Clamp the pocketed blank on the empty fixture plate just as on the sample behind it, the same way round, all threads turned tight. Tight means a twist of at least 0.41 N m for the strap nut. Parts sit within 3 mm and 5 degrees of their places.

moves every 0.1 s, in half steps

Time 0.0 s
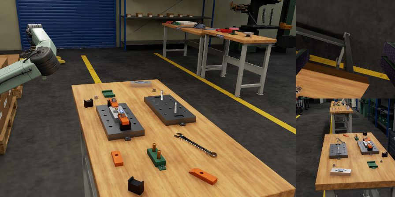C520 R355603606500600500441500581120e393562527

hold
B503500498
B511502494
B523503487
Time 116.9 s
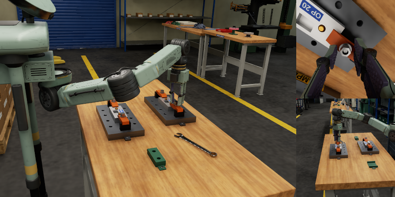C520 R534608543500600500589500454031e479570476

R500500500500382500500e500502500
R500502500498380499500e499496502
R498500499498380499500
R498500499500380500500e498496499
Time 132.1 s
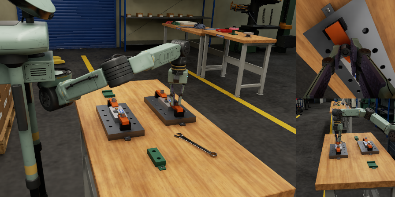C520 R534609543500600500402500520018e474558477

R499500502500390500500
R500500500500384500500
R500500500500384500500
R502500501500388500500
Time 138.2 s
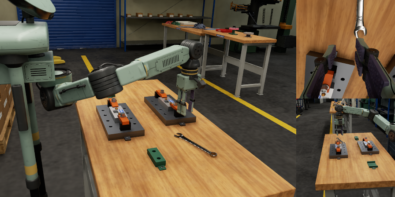C520 R541604504500600500418500443036e465564461

R521530388498488499500
R516532418498492499500
R509530448498494499500
R504516478
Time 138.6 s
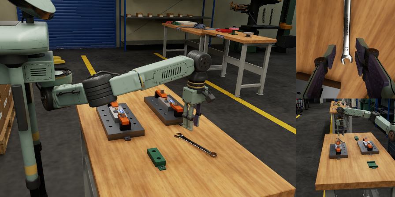C520 R544610486500600500422500438036e461568456

hold
hold
R507524494500502500497
R511548487
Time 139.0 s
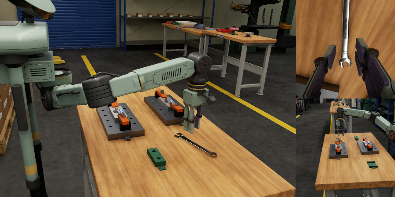C520 R545611485500600500422500437036e461569455

R515562484
R512558485
R507544492
R503530497500500500467
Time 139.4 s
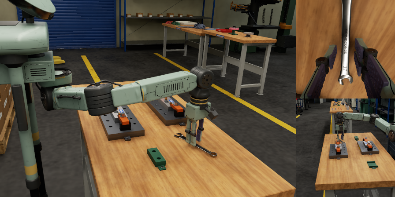C520 R547624482500600500422500438033e462575454

R500514500
hold
hold
hold
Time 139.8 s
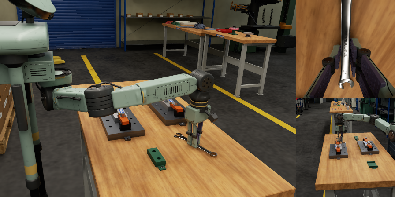C520 R547626482500600500422500438017e462576453

hold
hold
hold
R499494502500498500500
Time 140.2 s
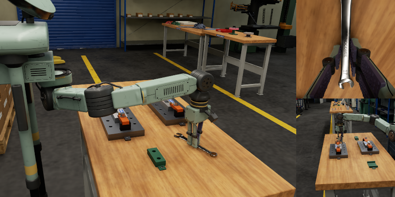C520 R547626481500600500422500438016e462576453

R499470502500492500500
R499440508500484500500
R497412529500470500500
R496400554500458500500e516462532
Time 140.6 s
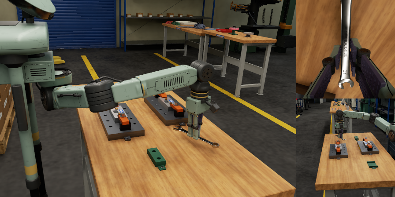C520 R547615484500600500430500429016e463571456

R493412585500448500500e525468540
R491432608500444500500
R491462623500448500500
R491478629500452500500
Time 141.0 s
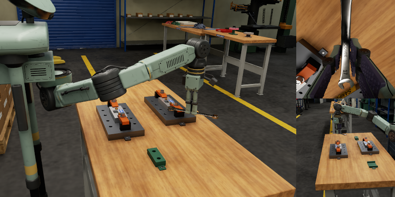C520 R545600505500600500462500408016e469565465

R489490629500458500500
R488492632500458500500
R490494633502458501500
R491494629502458501500
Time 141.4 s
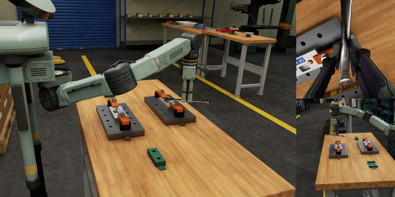C520 R544599530500600499489499401016e477564478

R490494631500458500500
R489494629501460498500
R488494632501460498500
R489494629500460500500
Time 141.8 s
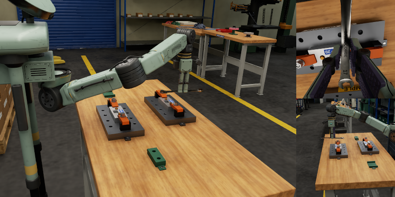C520 R541598561500600500522500403016e485563496

R490494633500456500500
R490496631503456499500
R488500631503454499500
R489508629501450498500
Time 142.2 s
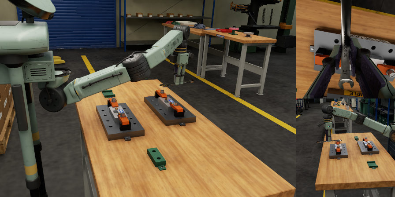C520 R539597589499600500553500415016e488564520

R492526617501452498500
R493540596501460498500
R497548559500474500500
R500544523500486500500
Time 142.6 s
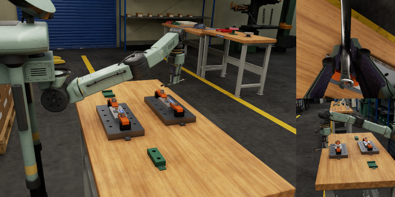C520 R537604609500600499575500434016e488568538

R502526501
hold
R501500498
hold
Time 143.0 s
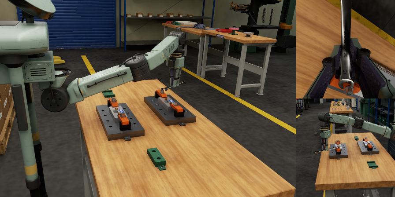C520 R538608609500600500576500436016e489570537

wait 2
R499498497
R496498494
R493498491
R493498491502498501500
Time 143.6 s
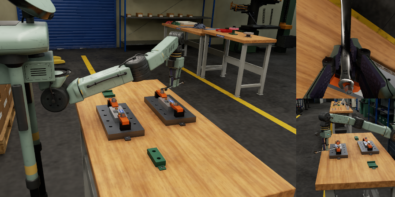C520 R537608608500600500576500435016e489569535

R495498490
R497500490
hold
R497500497
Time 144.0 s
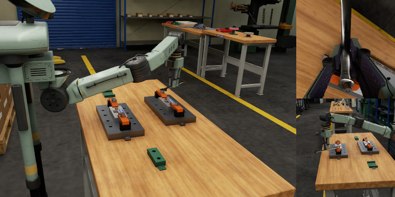C520 R536608607500600501577501436016e490570533

hold
R496498499
R498498499
R499498497
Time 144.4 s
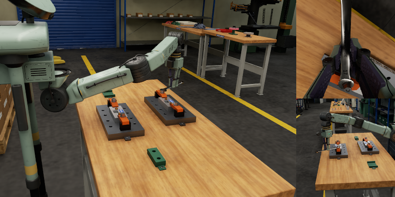C520 R536608606500600500577500436016e490569532

R500498496
R500500496
R498500493
R495500492
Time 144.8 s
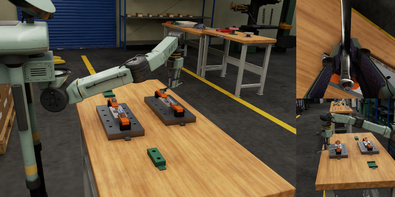C520 R536608605500600500577501436016e490569531

R495498490
R495498490
hold
R497500497
